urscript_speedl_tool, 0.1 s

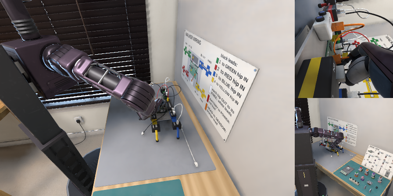R 61 558 634, 67 70 24, 5 -37 93, 11, tips 13 23 104, 13 56 105, 5 37 61, -8 34 53, -18 33 49. Base. Camera 646, -5 60 80, 100 8 0

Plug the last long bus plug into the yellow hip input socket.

speedl(in_tool([0.000, 0.000, 0.000, 0.00, 0.00, 0.00]), a=5)
rq_move(224)
set_thumb([0.000, 0.000, 0.000])
set_index([0.000, 0.000, 0.000])
set_middle([0.000, 0.000, 0.000])
set_ring([0.000, -0.001, 0.011])
set_little([0.000, 0.000, 0.000])
set_base([0.000, 0.000, 0.00])
